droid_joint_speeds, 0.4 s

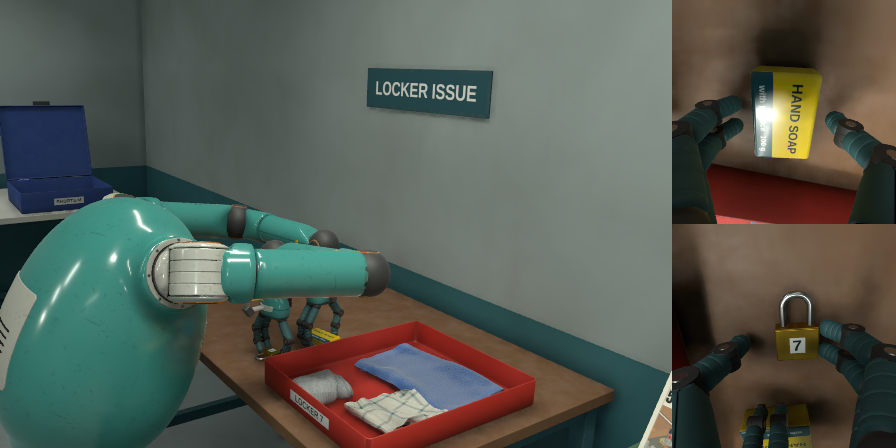R joints 101 37 -80 119 81 -84 6, 350 2 820, 0 1 -100, -13 99 1, 62, tips 0 -40 146, 12 39 147, -12 40 147. L joints 98 35 -71 92 -99 90 90, 483 4 830, -1 1 -100, 98 22 0, 76, tips 0 47 145, 12 -46 146, -12 -46 147. Torso joints 417. Base. Camera -348 -1273 1472, 55 81 -23, 83 -56 3

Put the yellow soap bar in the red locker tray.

[0.00, -0.01, 0.00, 0.00, 0.00, 0.00, 0.01, 0.53, 0.000, 0.009, 0.000, 0.000, 0.000, 0.000, 0.000, 0.000, 0.000, 0.00, 0.00, 0.00, 0.01, 0.00, 0.00, 0.00, 0.44, 0.000, -0.013, 0.000, 0.000, 0.011, 0.000, 0.000, 0.011, 0.000, 0.000, 0.000, 0.000, 0.000]
